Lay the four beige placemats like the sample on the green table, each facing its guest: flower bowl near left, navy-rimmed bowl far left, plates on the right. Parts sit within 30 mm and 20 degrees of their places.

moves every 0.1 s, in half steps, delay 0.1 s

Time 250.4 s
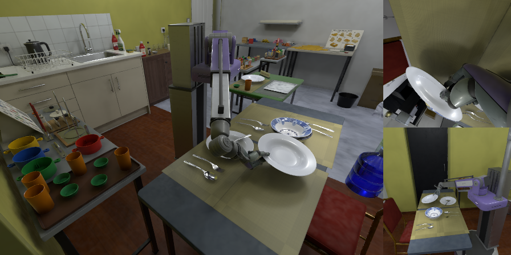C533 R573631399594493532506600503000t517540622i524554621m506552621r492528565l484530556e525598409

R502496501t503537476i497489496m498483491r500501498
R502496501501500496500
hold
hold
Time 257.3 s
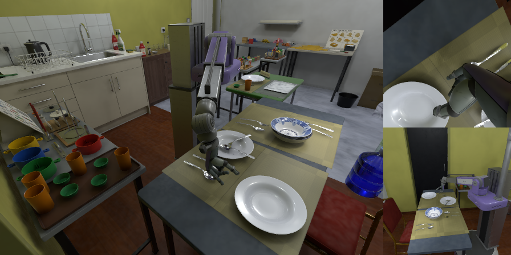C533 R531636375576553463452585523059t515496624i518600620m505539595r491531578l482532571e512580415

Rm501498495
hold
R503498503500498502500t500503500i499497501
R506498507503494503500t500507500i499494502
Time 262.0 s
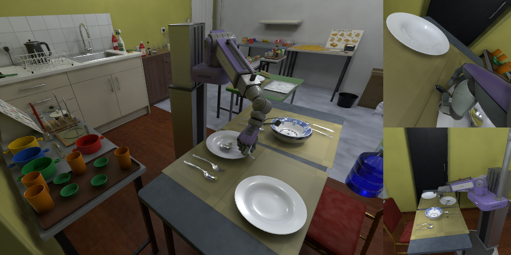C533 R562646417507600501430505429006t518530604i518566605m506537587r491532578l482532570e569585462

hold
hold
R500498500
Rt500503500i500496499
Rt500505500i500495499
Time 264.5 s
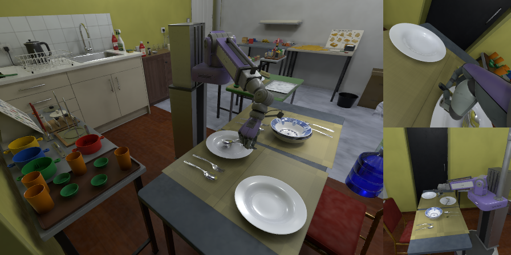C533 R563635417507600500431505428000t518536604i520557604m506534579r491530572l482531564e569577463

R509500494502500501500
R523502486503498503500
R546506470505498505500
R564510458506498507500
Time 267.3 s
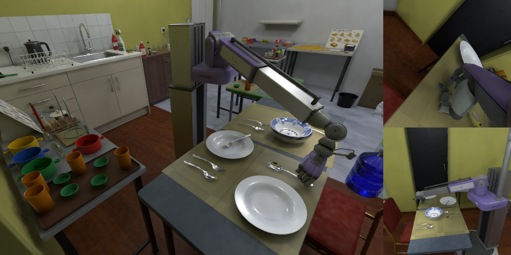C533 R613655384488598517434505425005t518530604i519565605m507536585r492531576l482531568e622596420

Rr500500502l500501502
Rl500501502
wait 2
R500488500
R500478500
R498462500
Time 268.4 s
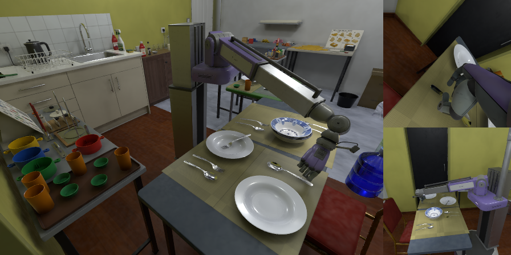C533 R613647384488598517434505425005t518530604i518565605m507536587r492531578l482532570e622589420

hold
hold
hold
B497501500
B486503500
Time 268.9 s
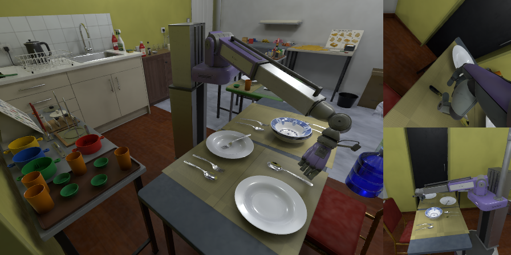C533 R613645384488598517434505425005t518530604i518565605m507536587r492531578l482532570e622588420

B472506500
B458509500
B448511501
B442513501
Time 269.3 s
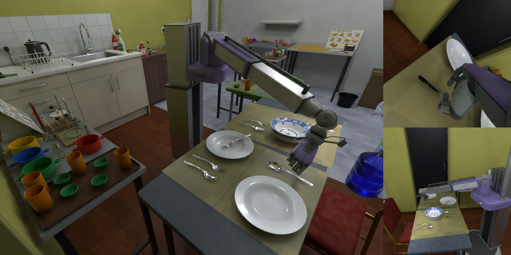C533 R602645393488598517434505425005t518530604i518565605m507536587r492531578l482532570e614587427

B441513501
B443512500
B450511500
B461509500
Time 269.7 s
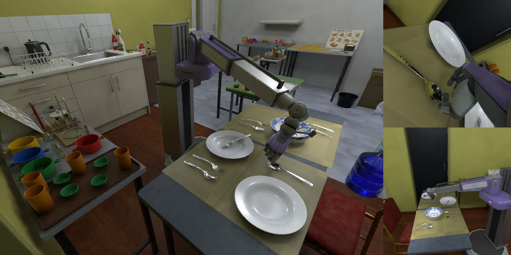C533 R582645410488598517434505425005t518530604i518565605m507536587r492531578l482532570e591588446

B476506500
B490502500
hold
hold
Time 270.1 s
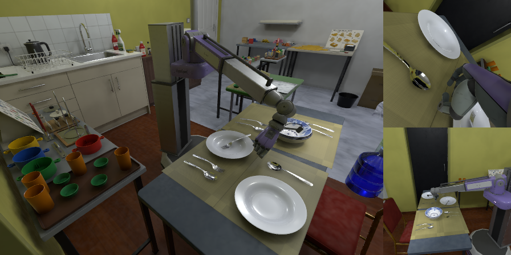C533 R577645415488598517434505425005t518530604i518565605m507536587r492531578l482532570e586588450

hold
hold
R496496507500496498500i499500500
R493496512498490499500
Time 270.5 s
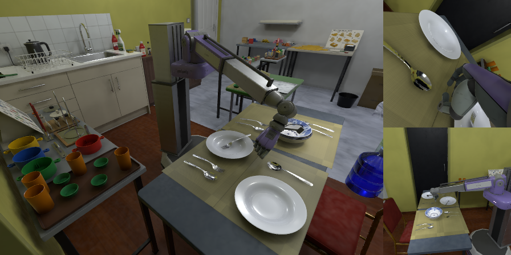C533 R577645415488598517435505424005t518530604i518565605m507536587r492531578l482532570e586587451

R487492524497482497500
R483490533497472497500
R479488540497466495500
R476488545496460493500
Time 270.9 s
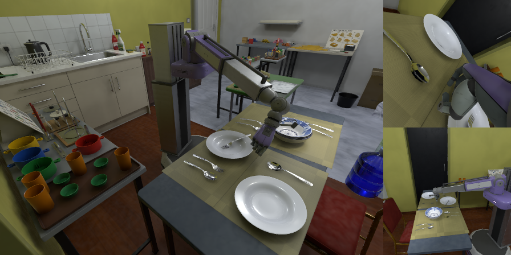C533 R575644419487598514446505416005t518530604i518565605m507536587r492531578l482532570e582586457

R474486547496460491500
R473486550496458491500
R473486550498458492500
R473488550498458492500
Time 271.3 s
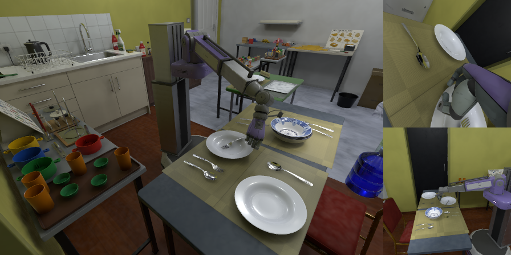C533 R569642429490599508475505403005t518530604i518565605m507536587r492531578l482532570e566583475

R474488547500460490500
R472488546500460490500
R472486546500458492500
R472486548500458492500
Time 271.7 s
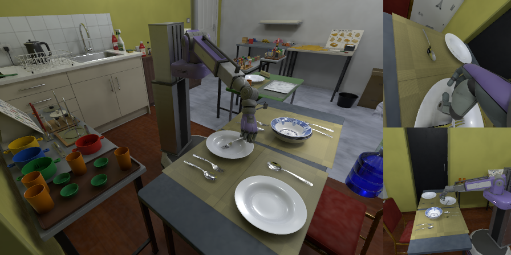C533 R565639439494600505504505400005t518530604i518565605m507536587r492531578l482532570e553580486

R474486547502458491500
R474488545502458491500
R475490543502462491500
R478490536502468493500
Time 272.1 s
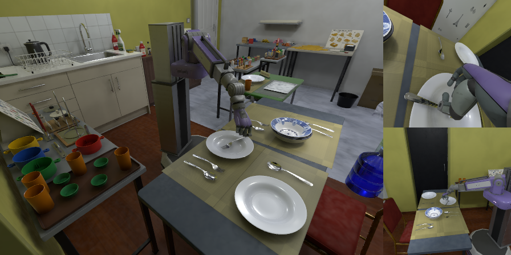C533 R560637448498600504531505405005t518530604i518565605m507536587r492531578l482532570e540578493

R486492526503476495500
R492494516501484498500
R496498507501492498500
R497500505502496500500
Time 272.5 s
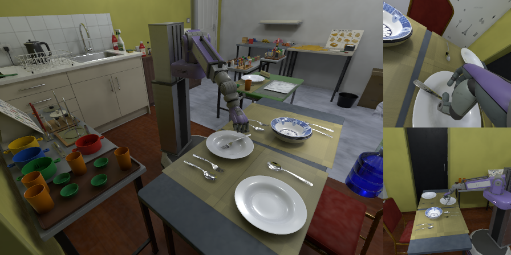C533 R558636451500600505543505410005t518530604i518565605m507536587r492531578l482532570e535577495

R499500502
hold
hold
R505508503
R510516508500498500500
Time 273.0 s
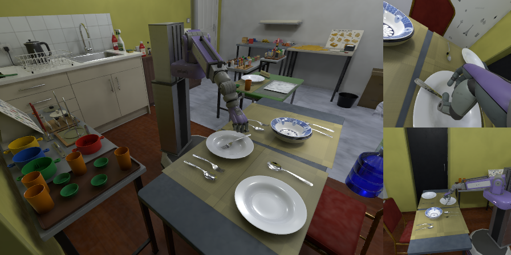C533 R558636452500600506543505410005t518530604i518565605m507536587r492531578l482532570e535577495

R517532512500496500500
R520542514500494500500
R517544512
R511540510500496500500
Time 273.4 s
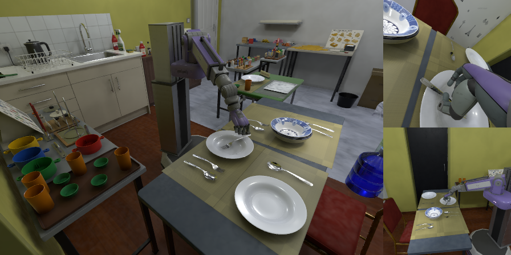C533 R561643454500600506546506411005t518530604i518565605m507536587r492531578l482532570e538584496

R505528505
R502518501
hold
hold
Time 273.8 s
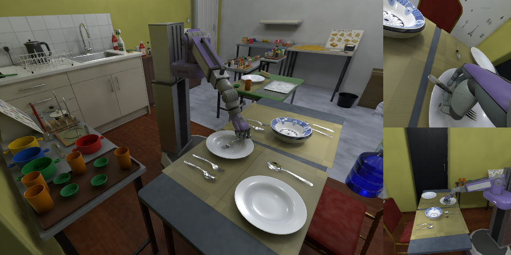C533 R562648455500600506547505412005t518530604i518565605m507536587r492531578l482532570e538587496

hold
Rt500503500i501496499
Rt500505500i501495499
Ri501495499
Ri501495499
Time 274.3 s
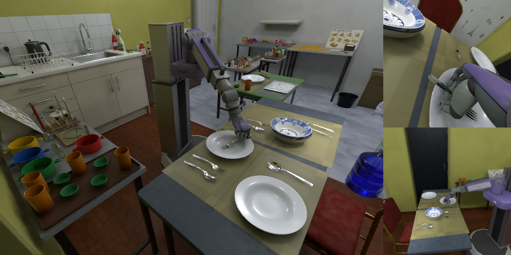C533 R562648455500600506547505412000t518534604i519561604m507536587r492531578l482532570e538587496

Ri501495499
Rt499502500i500495499
Rt499503500i500495499
Rt500504500
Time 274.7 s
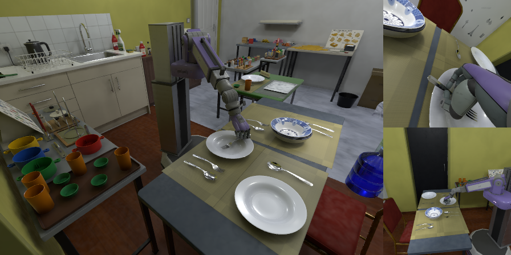C533 R562648455500600506547505412000t517536604i519556604m507536587r492531578l482532570e538587496

Rt501502498i501497498m500500499r500500499
Rt501505496i501495496m500499496r500499496l501499497
Rt501503497i501496497m500498496l501499496
Rt500505497i501495497m500498496r500499496
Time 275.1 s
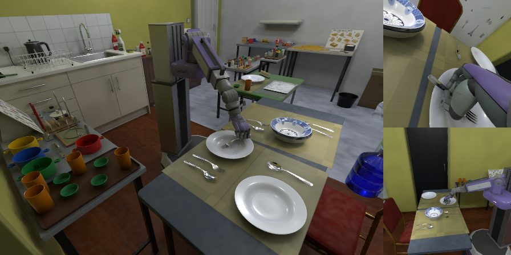C533 R562648455500600506547505412000t518537604i519555603m507536584r492531577l482532568e538587496

Rm500498496r500499496l501500497
R500496500m500499496r500499496
R500488500
R500478500
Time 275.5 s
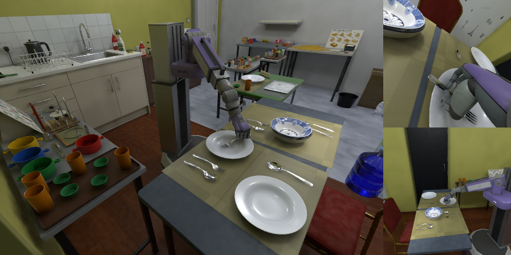C533 R562648455500600506547505412000t518537604i520555603m507534579r492529572l483531564e538586496

R498464500
R499450502t500504497r500500498l501500500
R499442502
R500438500
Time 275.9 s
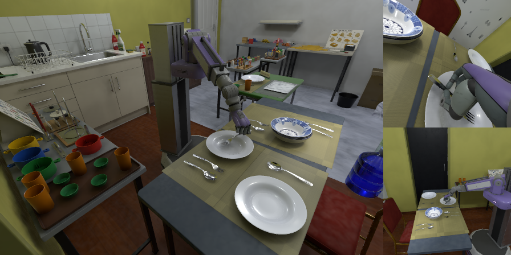C533 R562639455500600506547505412000t518537604i520555603m507534579r492529572l483531564e538579497

R500446500
R500460500
R500476500
hold
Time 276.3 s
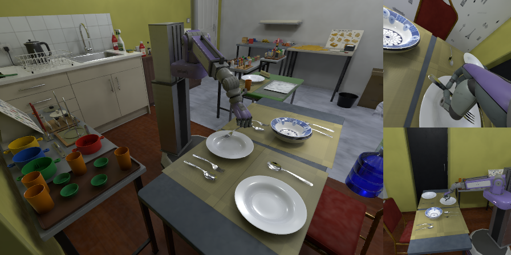C533 R562631455500600506547505412000t518537604i520555603m507534579r492529571l483531564e538572497

hold
hold
hold
B502495500
B504486500
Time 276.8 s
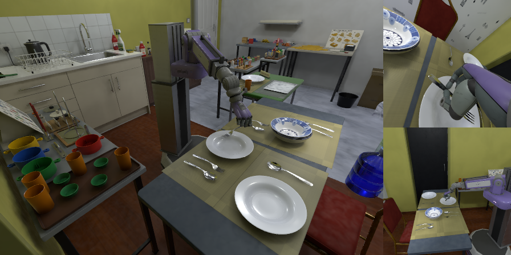C533 R562630455500600506547505412000t518537604i520555603m507534579r492529571l483531564e538572497

B507474500
B510464500
B512456500
B514448500
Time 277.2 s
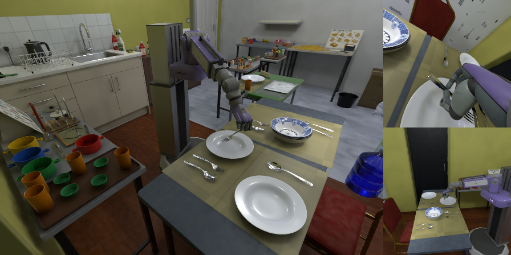C533 R559630440500600506547505412000t518537604i520555603m507534579r492529571l483531564e535572483

B516442500
B518437500
B519434500
B519432500
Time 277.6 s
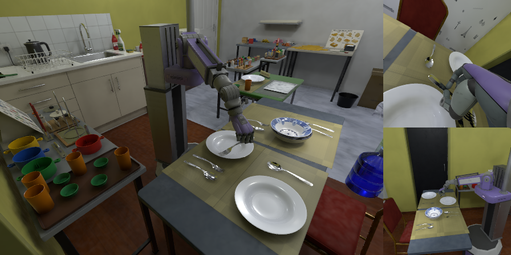C533 R554630418500600506547505412000t518537604i520555603m507534579r492529571l483531564e531572464

B519433500
B518434500
B517437500
B515444500
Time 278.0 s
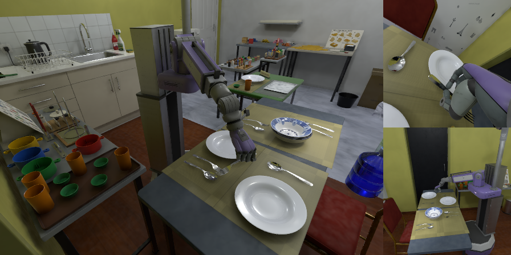C533 R548631386500600506547506412000t518537604i520555603m507534579r492529571l483531564e523572429

B514450500
B512459500
B509468500
B506478500
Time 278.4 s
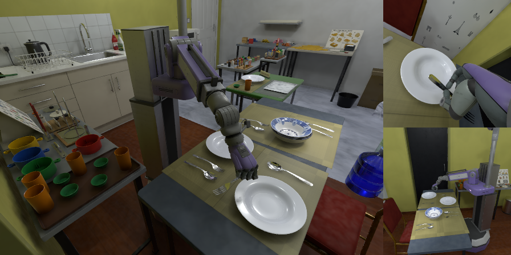C533 R544631368500600506547506412000t518537604i520555603m507534579r492529571l483531564e519572411

B503488500
hold
hold
hold
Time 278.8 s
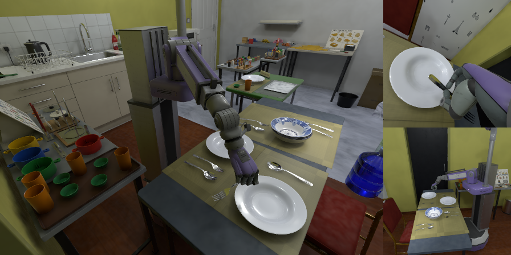C533 R543630365500600506547505412000t518537604i520555603m507534579r492529571l483531564e519572408

hold
R504500501498504500500
R514502505498508500500
R527504508496516501500
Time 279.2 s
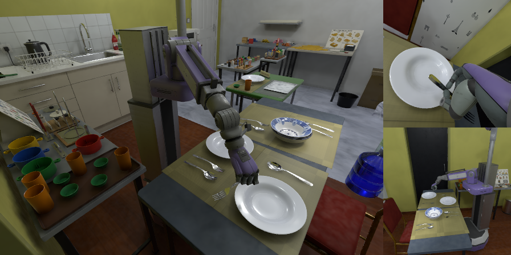C533 R544631365500600505545505411000t518537604i520555603m507534579r492529571l483531564e520573409

R538508512494524501500
R548510513490532502500
R555512516491536504500
R561512516489538505500
